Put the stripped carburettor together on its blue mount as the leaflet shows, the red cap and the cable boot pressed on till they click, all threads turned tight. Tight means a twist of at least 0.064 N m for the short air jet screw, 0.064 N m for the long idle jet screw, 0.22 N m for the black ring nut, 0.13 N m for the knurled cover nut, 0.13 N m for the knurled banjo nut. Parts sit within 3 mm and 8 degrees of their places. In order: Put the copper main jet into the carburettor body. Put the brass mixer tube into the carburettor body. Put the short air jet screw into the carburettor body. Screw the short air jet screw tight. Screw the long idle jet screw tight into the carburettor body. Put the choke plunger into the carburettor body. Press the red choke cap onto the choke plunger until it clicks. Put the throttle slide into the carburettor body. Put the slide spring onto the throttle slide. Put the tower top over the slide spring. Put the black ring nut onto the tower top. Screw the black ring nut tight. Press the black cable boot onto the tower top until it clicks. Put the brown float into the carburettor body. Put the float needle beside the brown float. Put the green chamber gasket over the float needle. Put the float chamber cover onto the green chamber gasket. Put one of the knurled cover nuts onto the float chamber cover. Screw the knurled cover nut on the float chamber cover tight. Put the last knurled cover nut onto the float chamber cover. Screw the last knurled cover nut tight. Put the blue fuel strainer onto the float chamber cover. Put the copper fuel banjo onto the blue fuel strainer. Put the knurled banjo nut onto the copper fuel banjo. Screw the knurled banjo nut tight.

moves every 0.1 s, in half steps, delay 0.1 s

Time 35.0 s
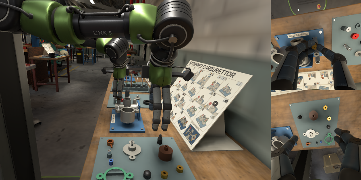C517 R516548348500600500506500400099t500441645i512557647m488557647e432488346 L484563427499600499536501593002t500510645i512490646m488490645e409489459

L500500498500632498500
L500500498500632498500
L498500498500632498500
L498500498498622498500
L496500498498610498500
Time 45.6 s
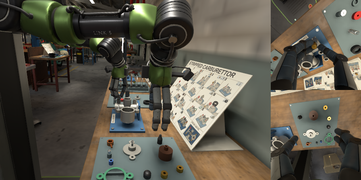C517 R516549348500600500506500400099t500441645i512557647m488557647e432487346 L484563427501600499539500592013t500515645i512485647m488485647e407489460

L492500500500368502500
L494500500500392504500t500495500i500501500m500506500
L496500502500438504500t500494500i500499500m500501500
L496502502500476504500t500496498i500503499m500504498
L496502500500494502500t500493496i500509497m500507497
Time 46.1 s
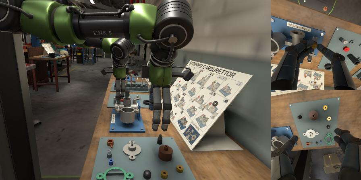C517 R516549348500600500506500400099t500441645i512557647m488557647e432487346 L484563427501600500472500596005t500510646i512487647m488489647e416489454

L498502500500524500500t500492495i500510496m500509496
L500502500500568500500
L500500500500608500500i500509497
L500500500500626500500t500490496i500509497
L500500500500630500500t500489495i500510496
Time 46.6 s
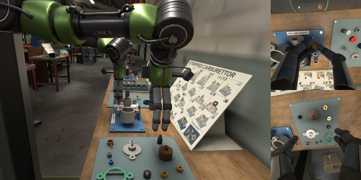C517 R516549348500600500506500400099t500441645i512557647m488557647e432488346 L484563427500600500526500596003t500510645i512489646m488492646e410489458

L500500500500632500500t500488495i500511496m500508497
L500500498500632498500
L498500498500632498500
L498500498498624498500
L496500500498614498500
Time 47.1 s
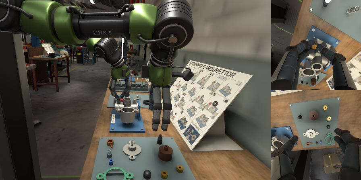C517 R516549348500600500506500400099t500441645i512557647m488557647e432487346 L485563426499600500596501527002t500510645i512489646m488492646e397488466

L496500500498602498500t500490496i500509497m500506498
L498498500498570498500t500496498i500504499m500502499
L498496502t500501500i500499500m500499500
L498496504498484500500t500502500i500498500m500498500
L498498504498442500500t500503500i500497500m500497500
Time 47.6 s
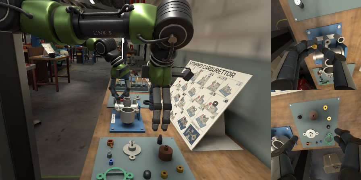C517 R516549348500600500506500400099t500441645i512557647m488557647e432488346 L484563426500600500599501483006t500512645i512487647m488490646e393487467

L498498504500412500500t500503500i500497500m500497500
L500498504500392498500
L500498504500378498500i500499500m500498500
L500498504500370498500m500499499
L498498502502368500500
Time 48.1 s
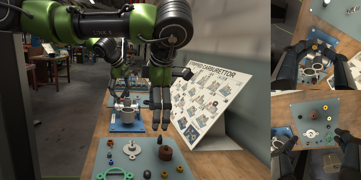C517 R516548348500600500506500400099t500441645i512557647m488557647e432487346 L484563427500600499579500562013t500515645i512485647m488486647e401488464

L496498502502368502500
L494498502502368502500t500495500i500505500m500499500
L494500502500368502500
L494502500500378502500t500495500i500506500
L496502500500418502500t500495500i500500499m500499501
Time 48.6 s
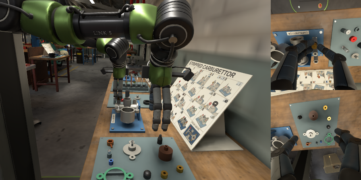C517 R516549348500600500506500400099t500441645i512557647m488557647e432487346 L484563427501600500488501599007t500511646i512489647m488485646e414489456

L498500500t500497499i500503499m500501500
L498500500500490502500t500493496i500506497m500505498
Lt500489494i500511496m500509497
Lm500508497
L500498500498510502500t500493497i500507498m500504499
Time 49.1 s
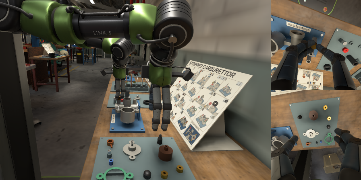C517 R516549348500600500506500400099t500441645i512557647m488557647e432488346 L483563427500600500472500596003t500509645i512489646m488488645e416489454

L500500500498550500500
L502500498500594500500i500508497
L502500498500622500500t500491496i500509497m500505499
L502500498500630500500t500489495i500509496m500505498
L502500498500632500500i500509496m500505498
